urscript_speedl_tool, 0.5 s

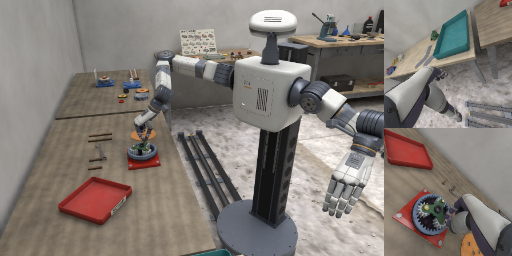R -223 618 1173, 0 100 0, -95 1 -31, 0, tips 15 41 123, 17 53 124, 7 45 63, -10 43 56, -22 42 51. L 392 517 623, 0 100 0, 72 0 69, 96, tips 15 12 123, 21 -106 124, 4 -106 125, -13 -107 122, -28 -104 102. Base. Camera 705, 0 44 90, 100 1 0

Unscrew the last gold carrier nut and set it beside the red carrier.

speedl(in_tool([0.001, 0.000, 0.000, 0.00, 0.00, -1.23]), a=5) # right
rq_move(255) # right
set_thumb([0.000, 0.001, 0.000]) # right
set_index([0.000, -0.001, 0.002]) # right
set_middle([0.000, 0.000, 0.000]) # right
set_ring([0.000, 0.000, -0.001]) # right
set_little([0.002, 0.000, 0.003]) # right
speedl(in_tool([0.000, 0.000, 0.000, 0.00, 0.00, 0.00]), a=5) # left
rq_move(0) # left
set_thumb([0.000, 0.000, 0.000]) # left
set_index([0.000, 0.000, 0.000]) # left
set_middle([0.000, 0.000, 0.000]) # left
set_ring([0.000, 0.000, 0.000]) # left
set_little([0.000, 0.000, 0.000]) # left
set_base([0.000, 0.000, 0.000])
